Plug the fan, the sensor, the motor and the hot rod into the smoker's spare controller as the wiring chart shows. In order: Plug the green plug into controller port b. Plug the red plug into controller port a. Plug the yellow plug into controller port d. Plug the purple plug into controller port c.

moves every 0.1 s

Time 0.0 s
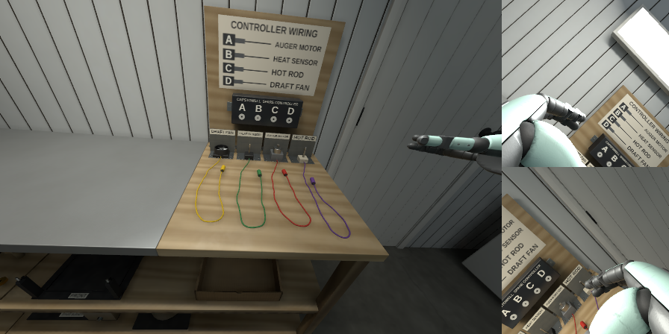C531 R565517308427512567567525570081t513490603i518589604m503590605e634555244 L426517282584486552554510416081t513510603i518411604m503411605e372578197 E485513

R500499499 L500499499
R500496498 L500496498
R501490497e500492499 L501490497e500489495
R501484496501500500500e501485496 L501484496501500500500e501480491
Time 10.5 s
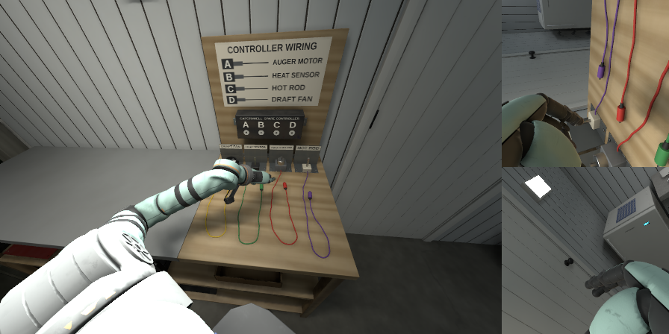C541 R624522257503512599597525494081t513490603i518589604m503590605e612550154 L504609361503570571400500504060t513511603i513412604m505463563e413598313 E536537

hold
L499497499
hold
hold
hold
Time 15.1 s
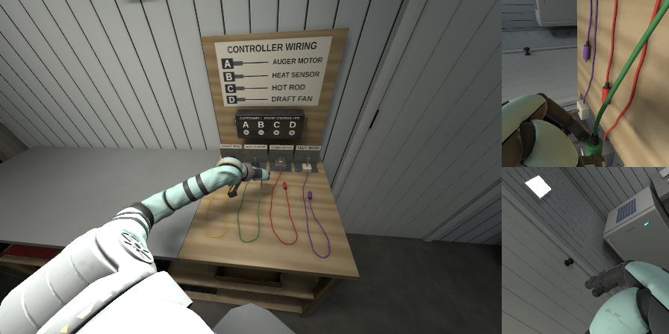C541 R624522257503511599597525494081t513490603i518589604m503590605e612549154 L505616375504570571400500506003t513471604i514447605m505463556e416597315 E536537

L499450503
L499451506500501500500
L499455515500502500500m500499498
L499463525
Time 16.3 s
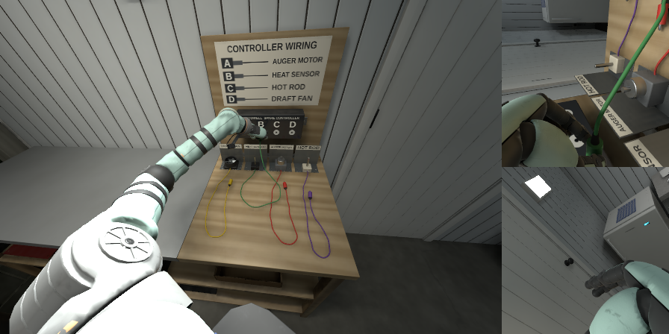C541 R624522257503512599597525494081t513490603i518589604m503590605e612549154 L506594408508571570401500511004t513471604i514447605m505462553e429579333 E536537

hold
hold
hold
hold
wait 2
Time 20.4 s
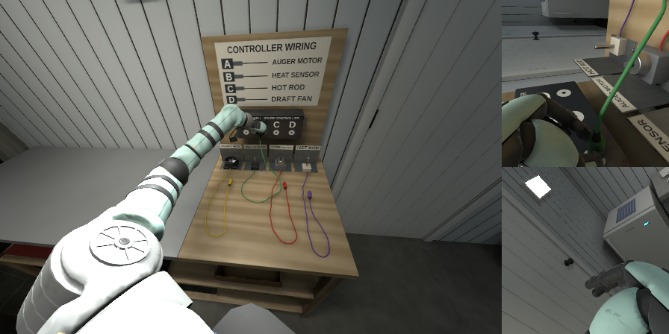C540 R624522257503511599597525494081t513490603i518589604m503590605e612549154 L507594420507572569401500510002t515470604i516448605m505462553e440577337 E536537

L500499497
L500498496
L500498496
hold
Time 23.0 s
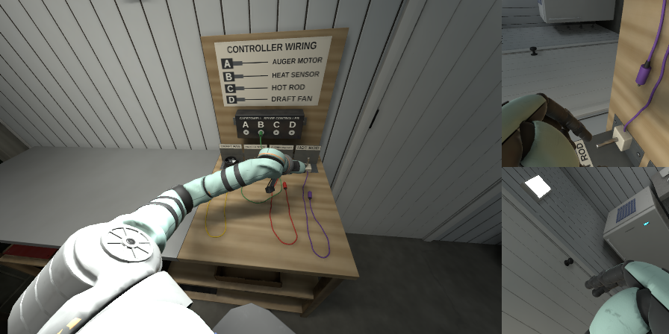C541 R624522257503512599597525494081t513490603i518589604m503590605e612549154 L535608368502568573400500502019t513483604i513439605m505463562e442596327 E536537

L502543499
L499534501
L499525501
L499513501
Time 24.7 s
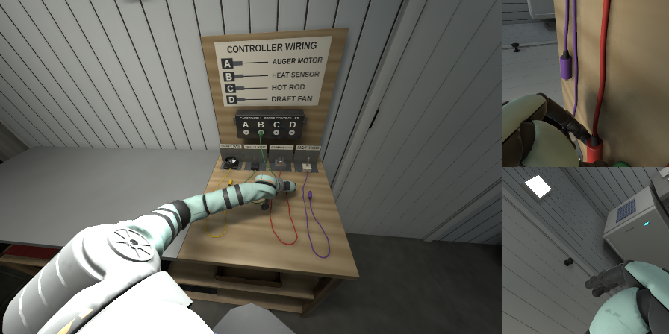C541 R624522257503512599597525494081t513490603i518589604m503590605e612549154 L531635375500568573400499501011t513477604i513445604m505463562e438603321 E536537

Lm500500501
hold
hold
L499499500t500497500i500502500
Lt500495500i500504500
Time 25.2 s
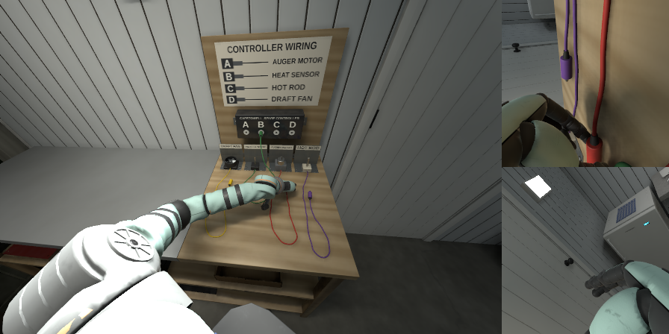C541 R624522257503511599597525494081t513490603i518589604m503590605e612549154 L531635375500568573400499501013t513478604i513443605m505464563e438603321 E536537

Lt500495500
Lt500496500i500504500
Lt500496500i500504500
Lt500496500i500504500
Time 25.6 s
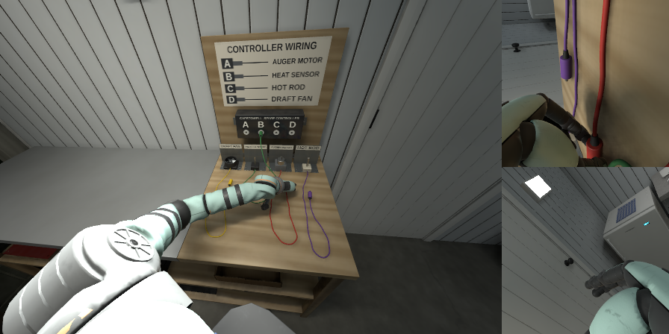C541 R624522257503512599597525494081t513490603i518589604m503590605e612549154 L531635375500568573400499501006t513474604i513447605m505464563e438603321 E536537

Lt500499500i500501500
Lt501494498i501506498m500500499
Lt501490497i502511497m500500497
Lt501488496i502512496
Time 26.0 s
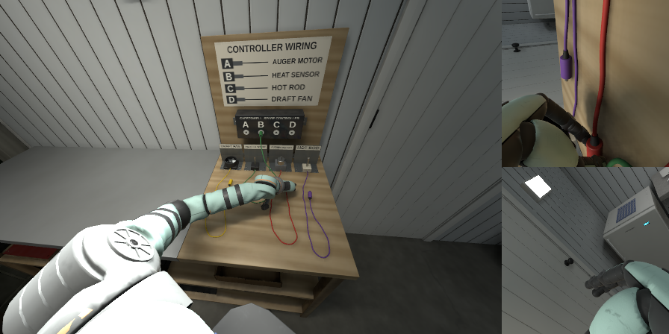C541 R624522257503512599597525494081t513490603i518589604m503590605e612549154 L531635375500568573400499501004t513472604i514448605m505463561e438603321 E536537

L500497498m500500497
L506491492m500500497
L511483486
L510468487m500500497
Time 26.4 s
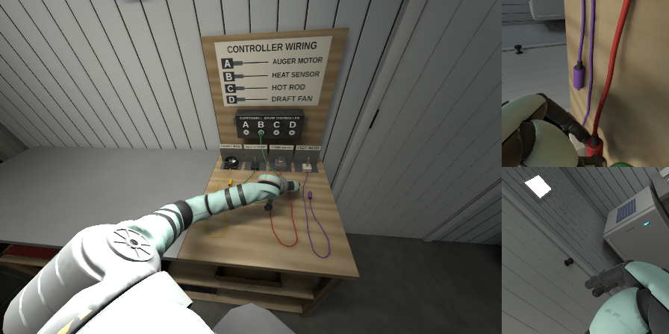C541 R624522257503512599597525494081t513490603i518589604m503590605e612549154 L534630371500568573400500501003t513472604i514449605m505463558e440604321 E536537

L507454491
L503447495500501500500
L499445499500502500500m500500498
L492446503500502500500
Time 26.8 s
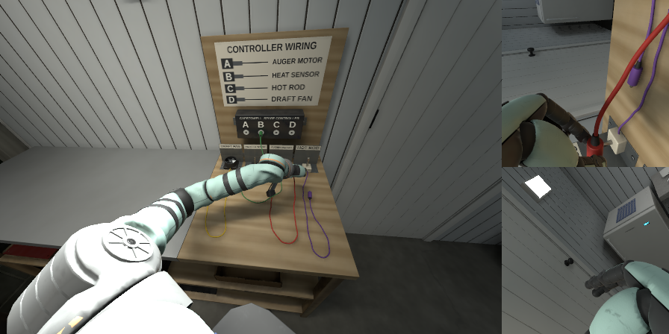C541 R624522257503511599597525494081t513490603i518589604m503590605e612549154 L535608369502568574400500503003t513472604i514449605m505463555e442597327 E536537

L484448508500502500500
L473457515499502500500m500499498
L462469521499502500500
L455482525500502499500
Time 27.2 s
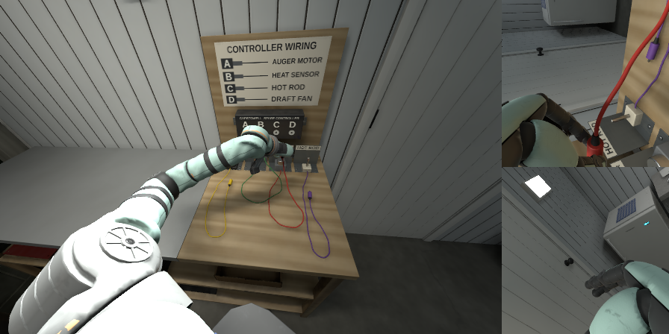C541 R624522257503511599597525494081t513490603i518589604m503590605e612550154 L522591377504568573400500506004t513472604i514449605m505462553e433585332 E536537

L451492527500502499500e459484491
L451499527500503500500e462487488
L452503527e466488487
L453505529499502500500e473488488
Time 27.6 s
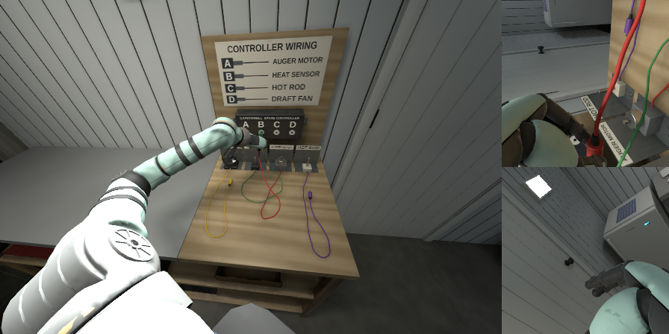C541 R624522257503511599597525494081t513490603i518589604m503590605e612550154 L502592389508568573401500510004t513472604i514449605m505462553e416578327 E536537

L457505532499502500500e481490491
L466504537e496496499
L477504540
L489502535
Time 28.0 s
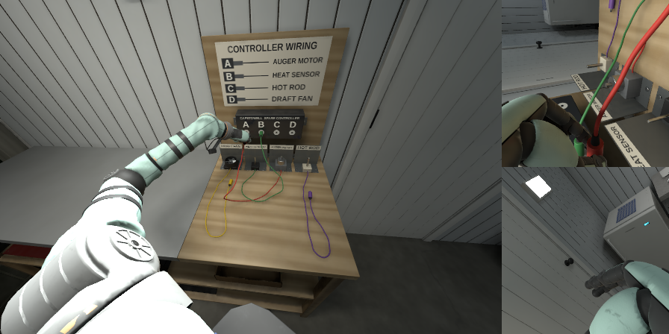C541 R624522257503512599597525494081t513490603i518589604m503590605e612549154 L489594406509569572401501512004t513472604i514449605m505462553e413576326 E536537

L497500525
L500499513501500501500
hold
hold
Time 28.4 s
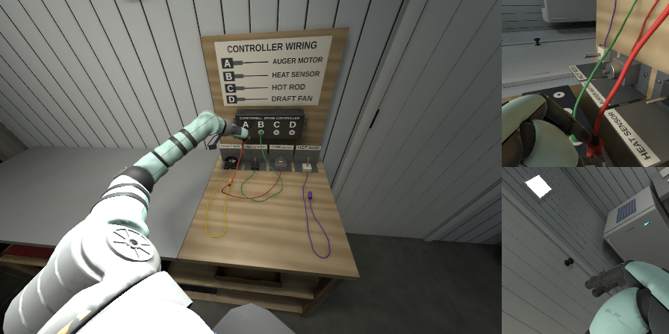C541 R624522257503512599597525494081t513490603i518589604m503590605e612549154 L488595411509569572401500512004t513472604i514449605m505462553e417576328 E536537

hold
hold
hold
L501499499
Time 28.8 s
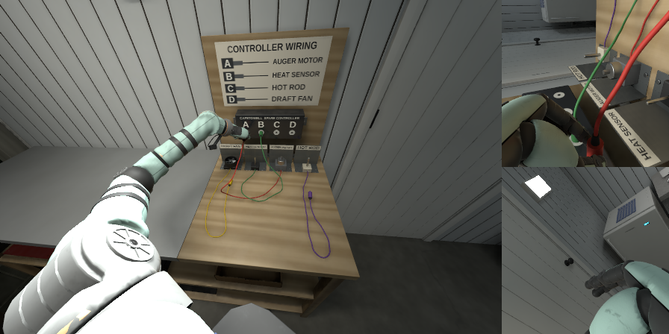C541 R624522257503512599597525494081t513490603i518589604m503590605e612549154 L489595411509569572401500512004t513472604i514449605m505462553e417576329 E536537

hold
hold
hold
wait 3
L501498506499499500500
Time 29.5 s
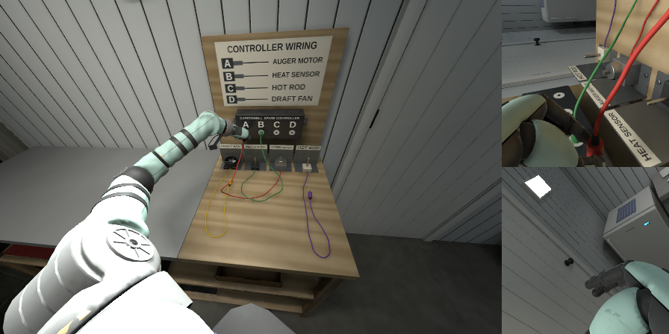C541 R624522257503512599597525494081t513490603i518589604m503590605e612549154 L489595411509569572401500512004t513472604i514449605m505462553e417576329 E536537

L502498513
L502498514499499500500
L501499512
L500498509
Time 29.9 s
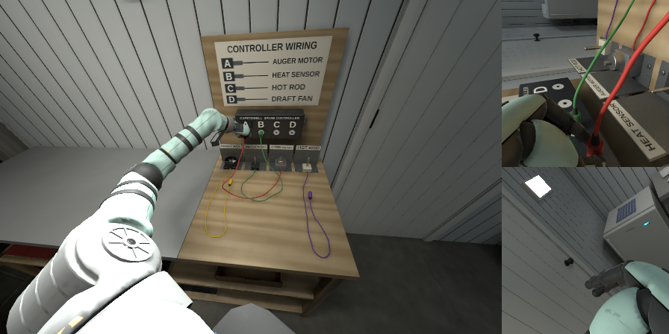C541 R624522257503512599597525494081t513490603i518589604m503590605e612549154 L490595417508570571401500511004t513472604i514449605m505462553e423576332 E536537

L500497506
L500498504
L500498503
L500498502
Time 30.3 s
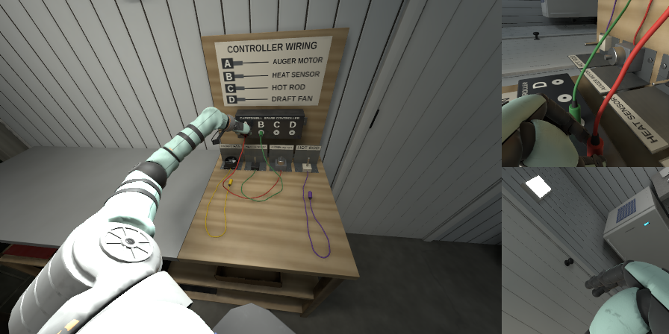C541 R624522257503511599597525494081t513490603i518589604m503590605e612549154 L490595420508570571401500511004t513472604i514449605m505462553e426576333 E536537

hold
hold
hold
L499500503t500486496i502514496
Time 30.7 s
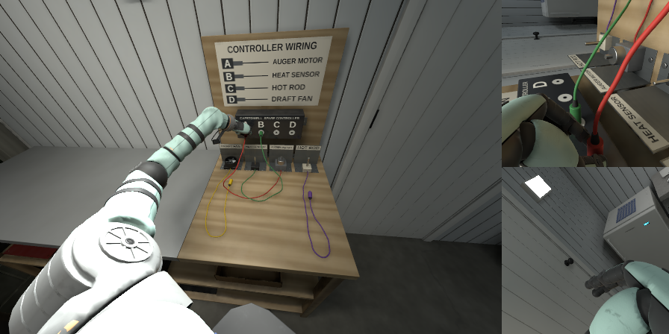C541 R624522257503511599597525494081t513490603i518589604m503590605e612549154 L490595420508570571401500511004t514472604i514449605m505462553e426576333 E536537

L498500504t501479492i503521491
L498499505t501477490i504523489
L499500506t501477490i503524489
L498500506
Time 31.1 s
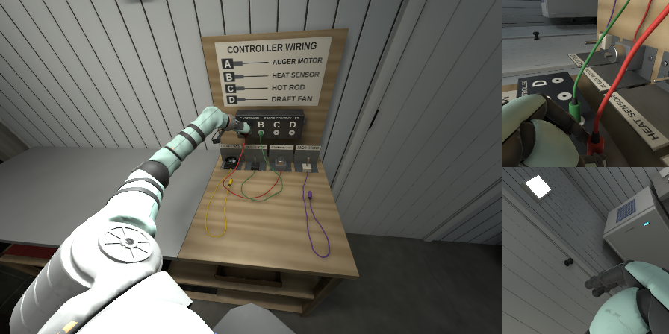C540 R624522257503511599597525494081t513490603i518589604m503590605e612549154 L490595421508570571401500511003t515471604i513449605m505462553e427576334 E536537

L497500507t500477490
L497501509
L497501509
L497501507
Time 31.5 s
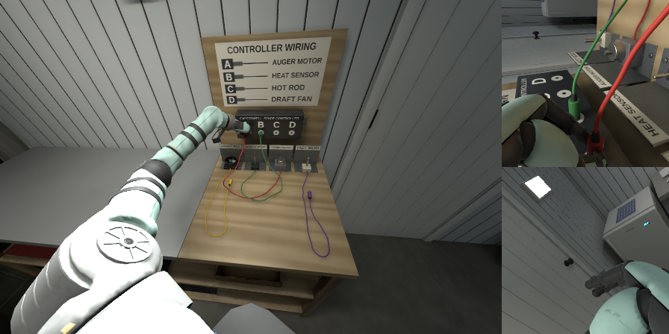C540 R624522257503511599597525494081t513490603i518589604m503590605e612549155 L490595423508570571401500511003t515471604i514449605m505462553e428576335 E536537

hold
hold
hold
L499500502
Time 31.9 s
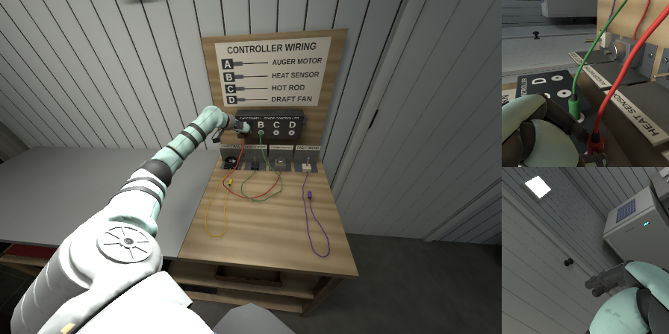C540 R624522257503511599597525494081t513490603i518589604m503590605e612549155 L490595423508570571401500511003t514471604i514449605m505462553e428576335 E536537

L500500499t499478491
L500499498
L500499497
hold
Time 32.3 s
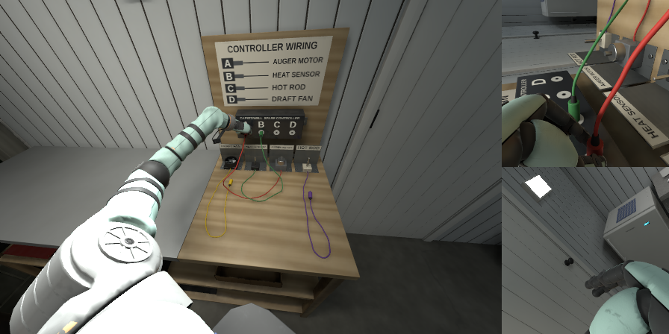C541 R624522257503512599597525494081t513490603i518589604m503590605e612549154 L490595421508570571401500511003t512472604i513449605m505462553e427576333 E536537

L500498498
hold
Lt502476490
Lt501481493i503518493
L500498499t500494498i501506498
Lt500501500i500499500
Lt500501500i500499500
L500496496t500502500i500498500
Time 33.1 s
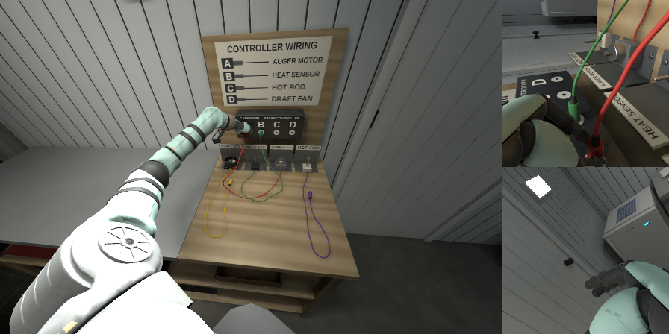C541 R624522257503512599597525494081t513490603i518589604m503590605e612549154 L490595421508570571401500511006t512474605i513448605m505462553e427576333 E536537

L498491487t500502500i500498500
L495485477t500505500i500495500m500500501
L488484466t501508500i500492500m500499503
L482486457500501500500m500501506
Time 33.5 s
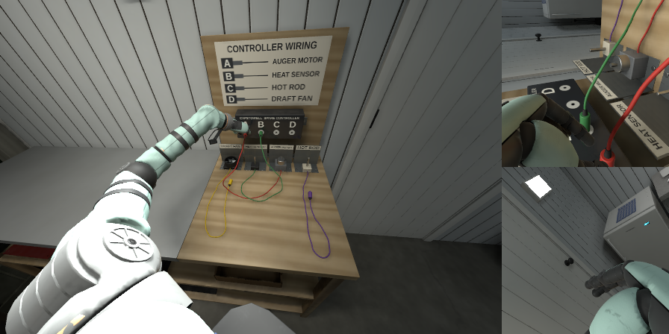C541 R624522257503512599597525494081t513490603i518589604m503590605e612550153 L488590412507569572401500510013t512478605i513443605m505462554e417573329 E536537

L477492453500502500500m500500505
L475499452499503500500m500500505
L474502451499503500500m500501504e460488466
L474502451499503500500e464494463
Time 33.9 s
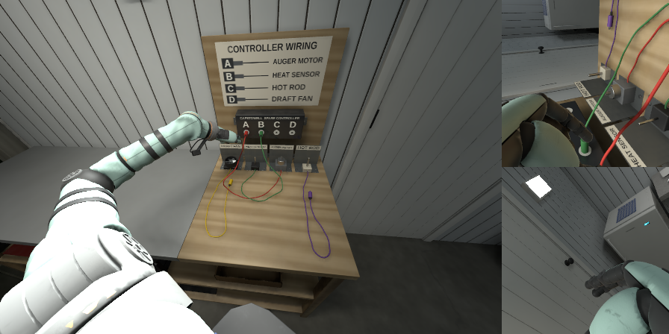C541 R624522257503511599597525494081t513490603i518589604m503590605e612549154 L477589391510569572401500513019t513483605i513439605m505463560e398568316 E536537

L474505452499503500500e469501461
L474510454499503500500m500500501e474509459
L475517456499503500500e479520456
L477526461499503500500
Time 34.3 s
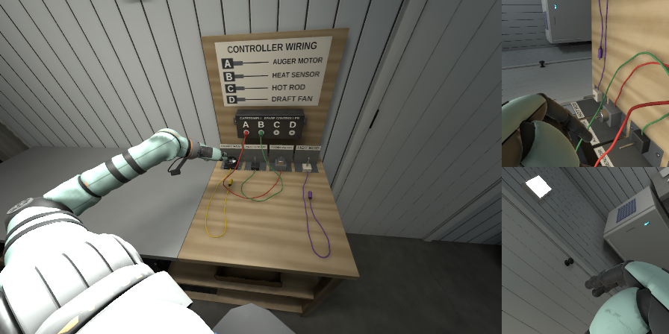C541 R624522257503511599597525494081t513490603i518589604m503590605e612549154 L466594371513569571402501518019t513483605i513439605m505464562e386572298 E536537

L482535470
L488540480499501501500
L494536489
L498528495
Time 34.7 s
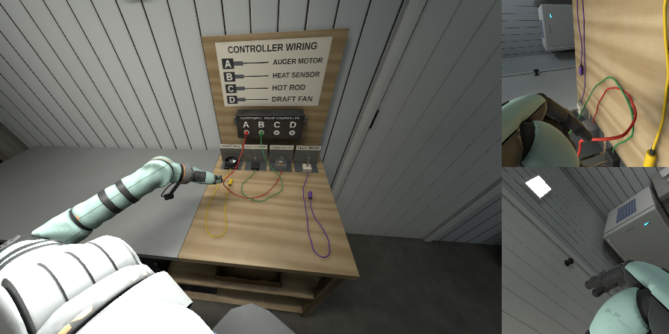C541 R624522257503511599597525494081t513490603i518589604m503590605e613549154 L461610362514570570402500520019t513483605i513439605m505464562e384583285 E536537

L499515498
L500504499500500500500
hold
hold
hold
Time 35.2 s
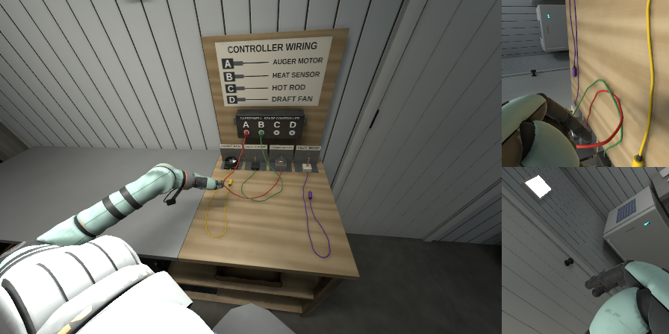C541 R624522257503512599597525494081t513490603i518589604m503590605e612549154 L461614362514570570402500520019t513483605i513439605m505464562e384585283 E536537

hold
L499498500
L498498500
hold
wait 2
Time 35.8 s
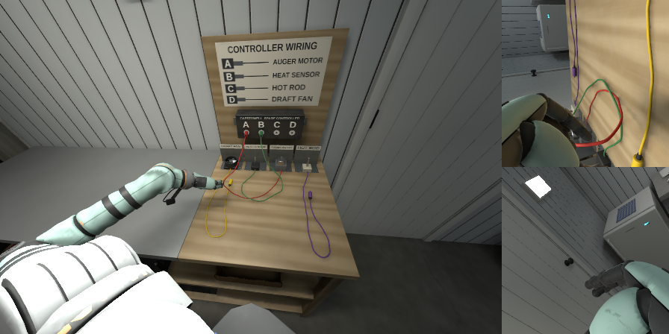C541 R624522257503512599597525494081t513490603i518589604m503590605e612549154 L460614362514570570402500520019t513483605i513439605m505464562e384585283 E536537

L501507503t500499500i500501500
L502518507
L502525510
L504529510
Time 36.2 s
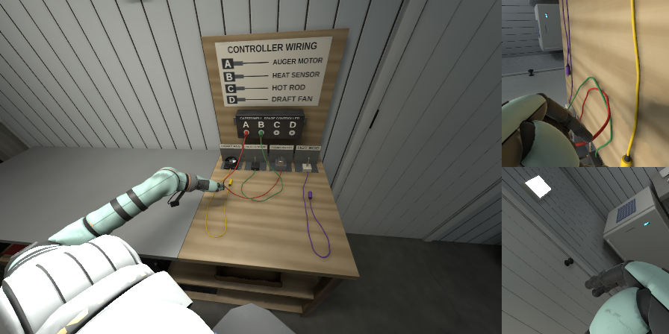C541 R624522257503512599597525494081t513490603i518589604m503590605e612549154 L461621365514570570402500520018t513482605i513440605m505464562e387589285 E536537

L511531508
L517529507e519525506
L515519515
L510510524
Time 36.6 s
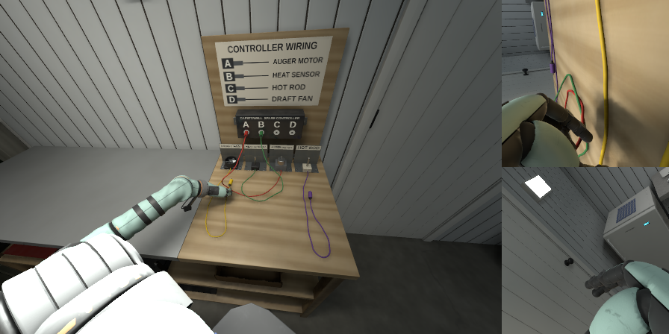C541 R624522257503512599597525494081t513490603i518589604m503590605e612549154 L467634370514570570402500520018t513482605i513440605m505464562e395598289 E536537

L507503527
L505500524t500497500i500502500
L503499518t500496499i500504499
L501498513t500498500i500502500
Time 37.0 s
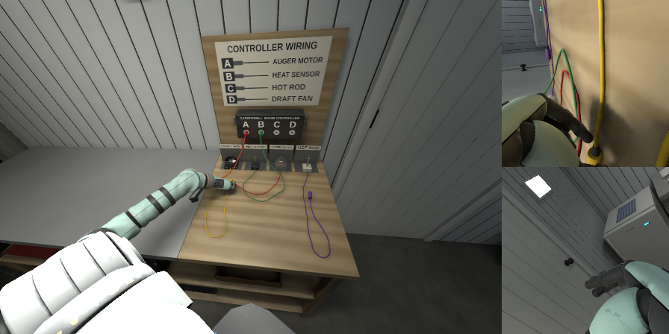C541 R624522257503512599597525494081t513490603i518589604m503590605e612549154 L470635380514570570402500520015t513480605i513441605m505464562e400599297 E536537

L500498508t500496499i500503499
L500498503t499500500i499500500
hold
hold
Lt500501500
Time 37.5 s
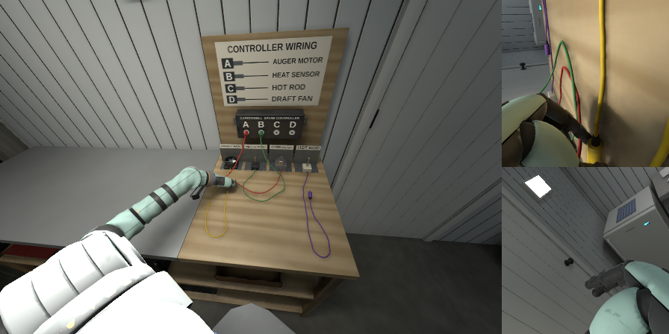C541 R624522257503512599597525494081t513490603i518589604m503590605e612549154 L470635383514570570402500520014t512479604i512443605m505464562e401599299 E536537

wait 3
Lt500498500i500502500
Lt500496500i500504500
hold
Lt500496500i500504500
Lt500497500i500504500
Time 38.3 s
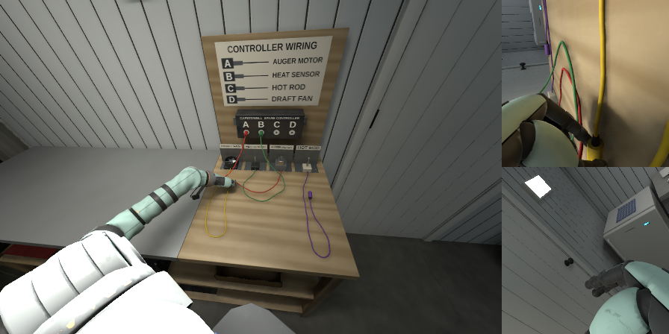C541 R624522257503512599597525494081t513490603i518589604m503590605e612549154 L470635383514570570402500520007t513475604i513447605m505464562e401599299 E536537

Lt500497500i500504500
Lt500497500i500504500
Lt500498500i500502500
Lt500494498i501507498m500500499
L500499500t501489497i502511496m500500497
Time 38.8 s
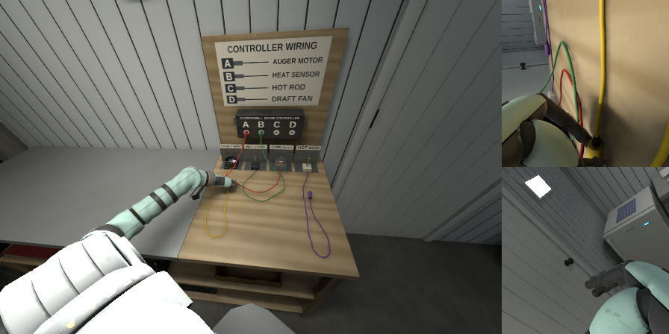C541 R624522257503512599597525494081t513490603i518589604m503590605e612549154 L470635383514570570402500520005t513474604i513448606m505464562e401599299 E536537

L499499498t501488497i502512496
L495497488m500500497
L490495477m500500497
L485493466
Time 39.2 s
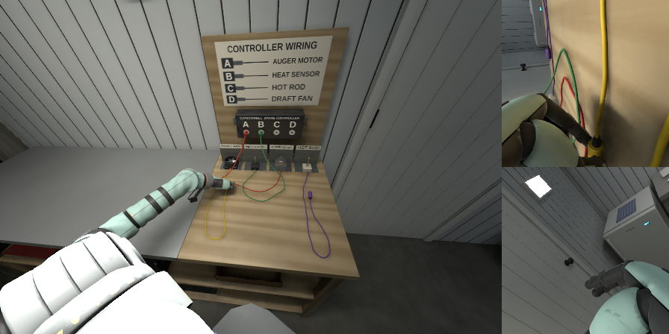C541 R624522257503512599597525494081t513490603i518589604m503590605e612549154 L468634378514570570402500519004t513473605i513449605m505463559e398598294 E536537

L482490460m500500497e477492465
L485477465500500500500e478486471
L489463474
L495454486500499500500m500500498
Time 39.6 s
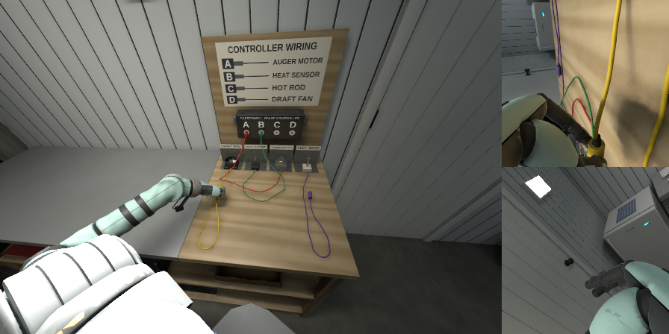C540 R624522257503511599597525494081t513490603i518589604m503590605e613549154 L462625364514570570402500519004t513473605i513449605m506463556e388591283 E536537

L500449497
L503447502
L508447503500499500500m500499498e495472519
L519453507
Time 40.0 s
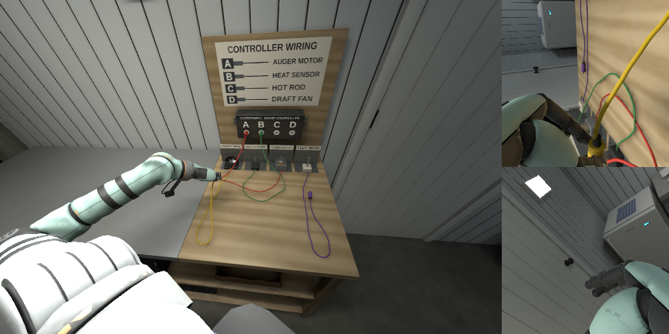C541 R624522257503512599597525494081t513490603i518589604m503590605e612549154 L463602363512570570402500518004t513473605i513449605m506463554e383578288 E536537

L530461511500499500500
L539472514500499499500t501491497i502509497
L545483517500499499500t501490497i502511497
L548492518500499500500t501489496i502511496e529488545
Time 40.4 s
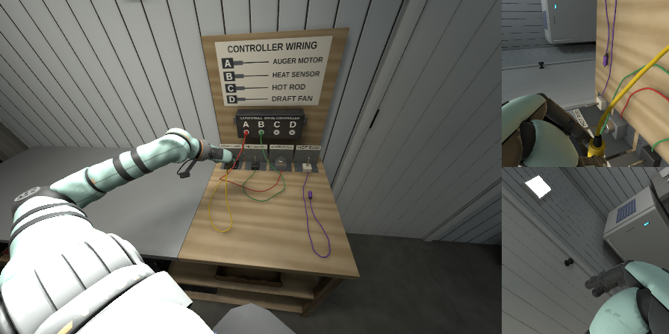C541 R624522257503512599597525494081t513490603i518589604m503590605e612549154 L479590369511570570401500516004t513473604i514449605m506462553e390566307 E536537

L548498518500499499500e536504542
L548500518500499499500e541517538
L549501518500499499500e548524535
L550502517
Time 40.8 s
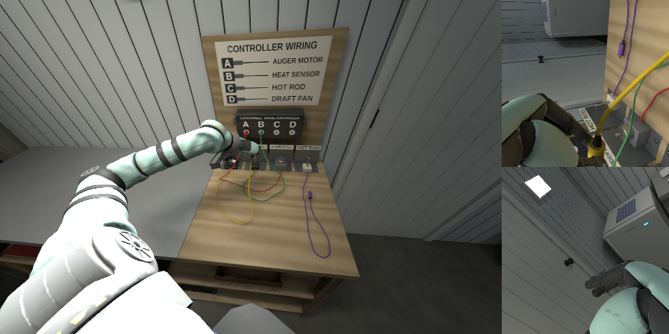C541 R624522257503512599597525494081t513490603i518589604m503590605e612549154 L500591378509571570401500513004t512473604i514450605m506462553e408571324 E536537

L551503516501499500500
L551502516501499500500
L551502517
L549503520
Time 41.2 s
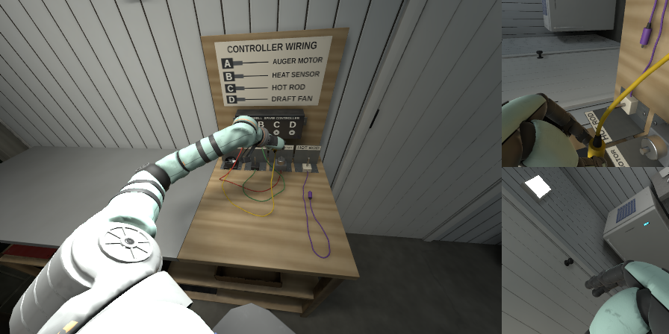C541 R624522257503512599597525494081t513490603i518589604m503590605e612549154 L522592386508571570401500511004t512473604i514450605m506462553e431578334 E536537

L545503523500500500500
L537503529
L528503533
L516502529
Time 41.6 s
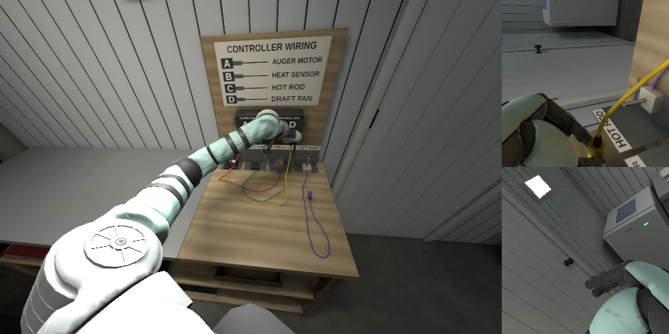C541 R624522257503512599597525494081t513490603i518589604m503590605e612549154 L538594399507572570401499511004t512473604i514450605m506462553e451577338 E536537

L507501522
L503500512
Lt502489497
Lt503491497i501509497
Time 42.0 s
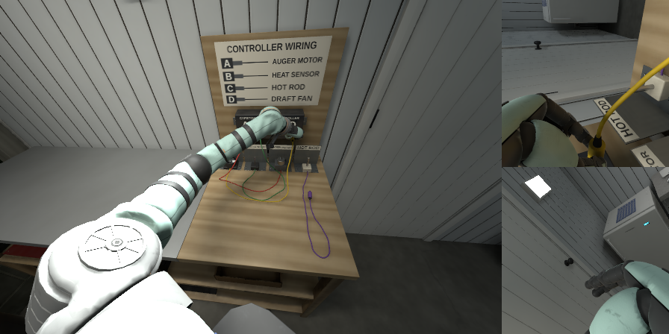C541 R623522257503512599597525494081t513490603i518589604m503590605e612550153 L541594405508571570401500511004t512473604i514450605m506462553e456576338 E536537

L499500498501500500500t502494499i500506499
Lt502495499i500505499m500500501
Lm500501502
Lt501495499
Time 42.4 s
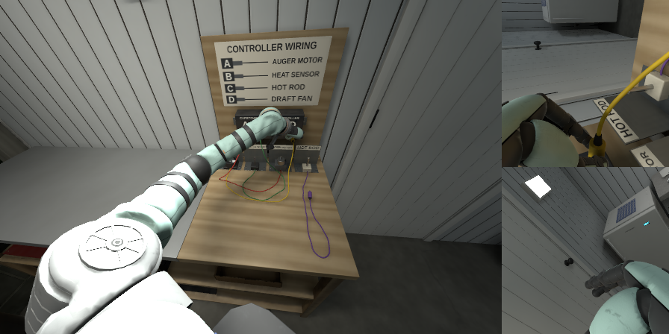C541 R624522257503512599597525494081t513490603i518589604m503590605e612549154 L541595405508571570401500511005t514473604i513449606m506462554e456576338 E536537

Lt500495499m500500502
hold
hold
L500498504498502500500
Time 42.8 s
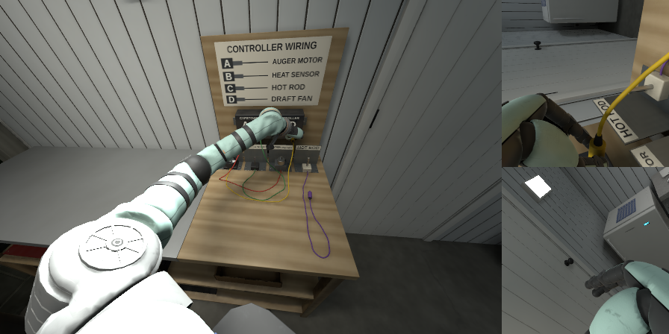C541 R624522257503512599597525494081t513490603i518589604m503590605e612549154 L541595405508571570401499511005t513473605i513449606m506463555e456576338 E536537

L501497511494504500500
L501496513495504500500
L501497512498503500500t500494498i501506498
L500498509t500493498i501507498
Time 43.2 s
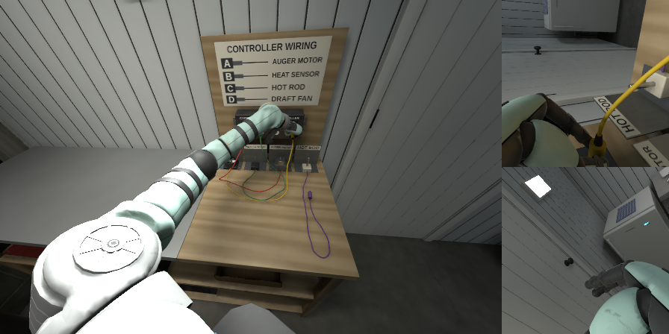C541 R624522257503512599597525494081t513490603i518589604m503590605e612549153 L542594410511575565401500517005t513473605i513449606m506463555e461572339 E536537

L499498506i501508498m500500499
L499498505t500492498i501508497
L500498504t500495499i501505498
L499498503
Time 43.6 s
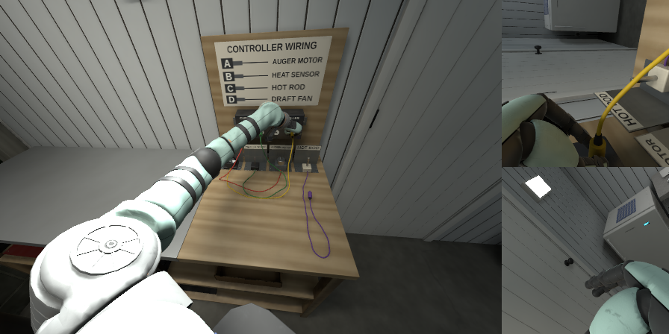C541 R624522257503511599597525494081t513490603i518589604m503590605e612550154 L542594413511575565401500517005t514474605i513450605m506463555e464571339 E536537

L499499502t499494498m500500501
Lt499493498i501506498
Lt498492498i501508498m499500500
Lt498491497i501510497m500500498
